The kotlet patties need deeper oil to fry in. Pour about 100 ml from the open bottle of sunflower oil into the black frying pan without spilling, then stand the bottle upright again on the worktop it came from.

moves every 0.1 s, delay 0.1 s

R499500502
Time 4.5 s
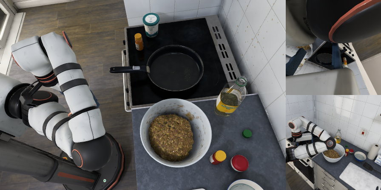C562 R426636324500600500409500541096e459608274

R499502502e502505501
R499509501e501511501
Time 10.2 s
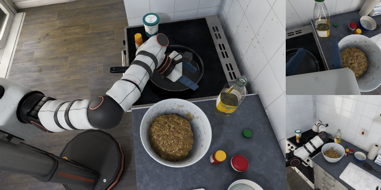C562 R536656338578554468481472406096e465609299

R517502495514510489500
R513502496511508491500
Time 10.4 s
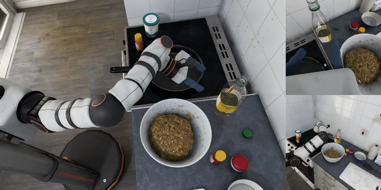C562 R541657336580551467470485406096e466610300

R509501497508506493500
R506500498506504494500
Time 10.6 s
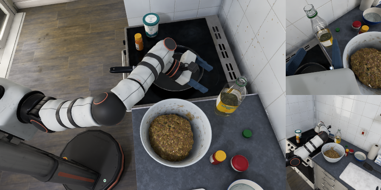C562 R543657336580549466465493407096e466610301

R503500499
hold
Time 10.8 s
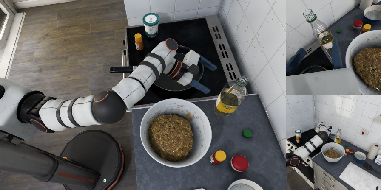C562 R545658335581547466462499408096e466610301

hold
R498499500500500500500
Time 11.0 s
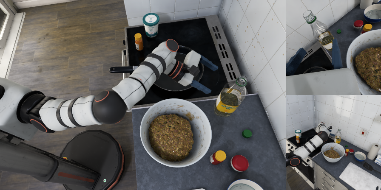C562 R545658335582547466461500408096e466610302

R499500500
R505505498
R512511497500499500500
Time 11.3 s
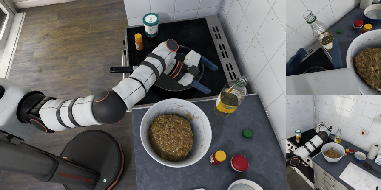C562 R545658335581547466461500408096e466610302

R518516496500498500500
R522519495500497500500
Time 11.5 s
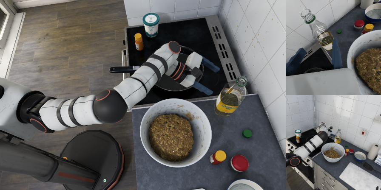C562 R548660334582547466462500408096e467612303

R525521494500496500500
R526522493500496500500
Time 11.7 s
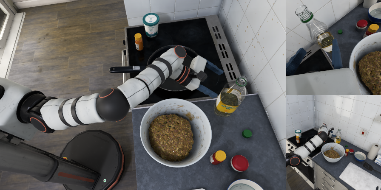C562 R555666333582547468464500407096e469615306

R526521493500497500500
R525520493500497500500
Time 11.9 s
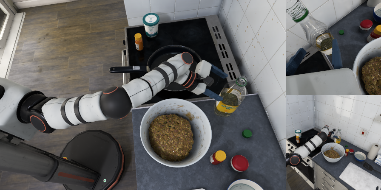C562 R559670332583547469466499406096e469616308

R522516493
R519512493
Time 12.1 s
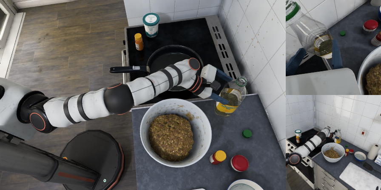C562 R567676330583547471467499405096e471621314

R514509495
R509506497
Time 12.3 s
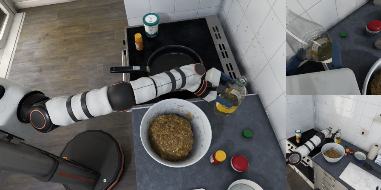C562 R571678329583547471468499405096e472625317

R504502498
hold
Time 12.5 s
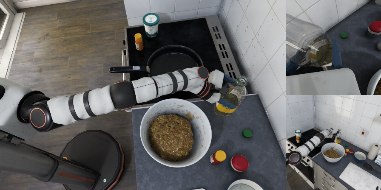C562 R573679328583547471468499405096e472626319

R498499500501500499500
R498499500
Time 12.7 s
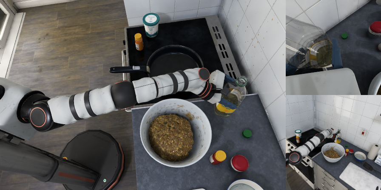C562 R573679328583547471468499405096e472626319

hold
hold
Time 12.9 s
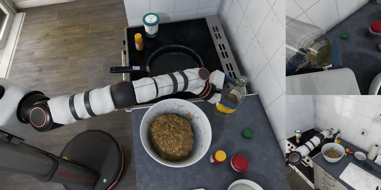C562 R573679328584547472468500405096e472626319

hold
R497498499
R496498499
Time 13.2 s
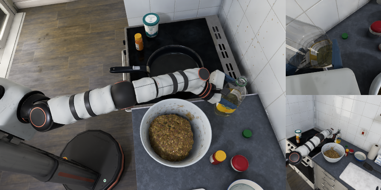C562 R573679328584547472468500405096e472626318

R496498499
hold
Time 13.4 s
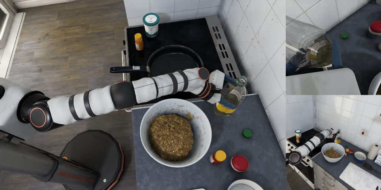C562 R573679328584547472468500405096e472626318

hold
R497497502
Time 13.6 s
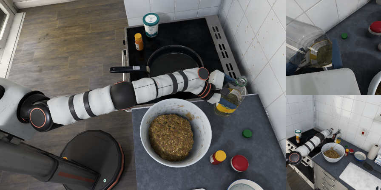C562 R573679328584547472468500405096e472626318

R497496505500500500476
R497496504
